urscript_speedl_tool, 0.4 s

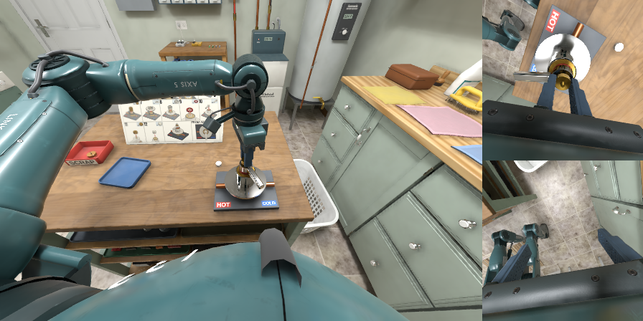R 480 214 123, 0 100 0, 99 0 -17, 110. L 14 314 315, 0 100 0, -27 0 96, 23. Base. Head 10 46. Camera 469, 0 72 70, 100 0 0

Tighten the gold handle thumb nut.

speedl(in_tool([0.000, 0.000, 0.000, 0.00, 0.00, 0.00]), a=5) # right
rq_move(0) # right
speedl(in_tool([-0.002, 0.001, -0.009, 0.02, 0.00, 0.00]), a=5) # left
rq_move(173) # left
set_base([0.000, 0.000, 0.000])
set_head([0.00, 0.00])
